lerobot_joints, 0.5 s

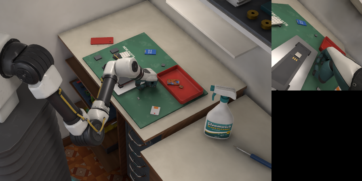R joints -2 25 106 2 -73 40, 430 -402 899, 1 0 -100, 84 -54 0, 1, tips 17 34 106, 19 56 108, 6 44 67, -10 41 60, -21 40 54. Torso joints 442. Base. Camera -716 -800 2172, 64 25 -73, 35 -94 -1
{"j1.pos": -2.0, "j2.pos": 25.2, "j3.pos": 105.7, "j4.pos": 2.4, "j5.pos": -72.9, "j6.pos": 40.3, "grip.pos": 1, "thumb_x.pos": 17.3, "thumb_y.pos": 34.1, "thumb_z.pos": 106.3, "index_x.pos": 18.6, "index_y.pos": 55.8, "index_z.pos": 108.1, "middle_x.pos": 6.3, "middle_y.pos": 44.0, "middle_z.pos": 67.5, "ring_x.pos": -9.6, "ring_y.pos": 41.1, "ring_z.pos": 60.3, "little_x.pos": -21.5, "little_y.pos": 40.2, "little_z.pos": 54.1, "t1.pos": 442.1, "forward.pos": 0.0, "left.pos": 0.0, "turn_left.pos": 0.0}

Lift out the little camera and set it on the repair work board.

{"j1.pos": -2.2, "j2.pos": 25.2, "j3.pos": 105.3, "j4.pos": 2.4, "j5.pos": -72.4, "j6.pos": 40.4, "grip.pos": 0, "thumb_x.pos": 17.2, "thumb_y.pos": 35.1, "thumb_z.pos": 106.3, "index_x.pos": 18.6, "index_y.pos": 54.7, "index_z.pos": 107.1, "middle_x.pos": 6.3, "middle_y.pos": 44.1, "middle_z.pos": 67.7, "ring_x.pos": -9.6, "ring_y.pos": 41.1, "ring_z.pos": 60.4, "little_x.pos": -21.2, "little_y.pos": 40.2, "little_z.pos": 54.3, "t1.pos": 442.1, "forward.pos": -0.1, "left.pos": -0.1, "turn_left.pos": 0.0}
